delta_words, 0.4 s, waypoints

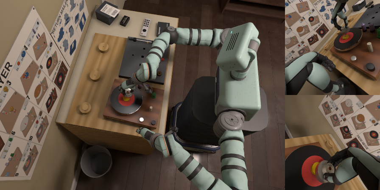R -36 938 412, 1 100 1, -99 1 -11, 19, tips 13 24 104, 21 56 105, 5 55 104. L 61 931 189, 6 99 12, 88 1 -47, 38, tips 12 -14 104, 17 -65 105, 4 -64 105. Base. Camera 1095, 4 92 39, 100 -4 0

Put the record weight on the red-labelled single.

R left 9 down 13 near 13 tipleft 1 close 15t502515496i498490497m500494498 L away 1 tipaway 0 open 1t500500500i500500500m500500500 B500500500
